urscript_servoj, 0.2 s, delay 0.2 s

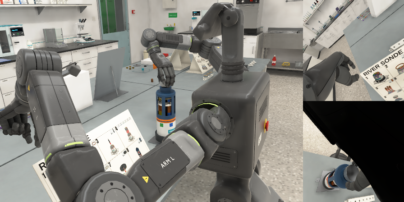R joints 121 47 -101 87 144 -115 -107, 381 -249 306, 0 0 -100, -92 38 0, 63, tips 15 8 124, 21 85 126, 4 86 126, -12 86 122, -28 88 109. L joints 141 89 -100 111 90 -90 22, 382 440 332, 0 0 -100, -100 0 0, 9, tips 15 -30 124, 15 -65 125, 6 -43 74, -10 -40 66, -22 -39 60. Torso joints 261. Base. Camera -161 747 626, 50 -80 -34, -85 -52 -3
servoj([2.1145, 0.8245, -1.7684, 1.5205, 2.5084, -1.9988, -1.8669]) # right
rq_move(88) # right
set_thumb([0.015, 0.008, 0.124]) # right
set_index([0.021, 0.085, 0.126]) # right
set_middle([0.004, 0.086, 0.126]) # right
set_ring([-0.012, 0.086, 0.122]) # right
set_little([-0.028, 0.088, 0.109]) # right
servoj([2.4694, 1.5536, -1.7516, 1.9424, 1.5772, -1.5769, 0.3878]) # left
rq_move(230) # left
set_thumb([0.015, -0.030, 0.124]) # left
set_index([0.015, -0.065, 0.125]) # left
set_middle([0.006, -0.043, 0.074]) # left
set_ring([-0.010, -0.040, 0.066]) # left
set_little([-0.022, -0.039, 0.060]) # left
set_torso([0.261])
set_base([0.000, 0.000, 0.0000])

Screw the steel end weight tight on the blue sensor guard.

servoj([2.1213, 0.8530, -1.7750, 1.5307, 2.5199, -1.9477, -1.7812]) # right
rq_move(156) # right
set_thumb([0.016, 0.029, 0.122]) # right
set_index([0.021, 0.073, 0.125]) # right
set_middle([0.004, 0.077, 0.125]) # right
set_ring([-0.012, 0.077, 0.122]) # right
set_little([-0.028, 0.079, 0.110]) # right
set_thumb([0.016, -0.030, 0.124]) # left
set_middle([0.006, -0.044, 0.074]) # left
set_little([-0.021, -0.039, 0.060]) # left
set_base([0.000, 0.000, -0.0003])
